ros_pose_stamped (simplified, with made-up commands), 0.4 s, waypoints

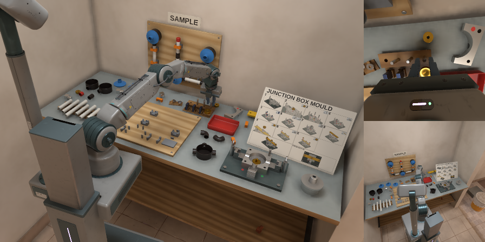R 756 -291 913, 24 -3 -97, -11 -99 1, 23. Base. Camera -752 -588 1868, 78 24 -58, 32 -95 4
pose: {position: {x: 0.7556, y: -0.2913, z: 0.9128}, orientation: {x: 0.991, y: -0.052, z: 0.119, w: 0.010}}
gripper: {position: 0.0228}
base: {forward: 0.0000, left: 0.0000, turn_left: 0.000}

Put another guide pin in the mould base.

pose: {position: {x: 0.7604, y: -0.2919, z: 0.8944}, orientation: {x: 0.991, y: -0.052, z: 0.120, w: 0.010}}
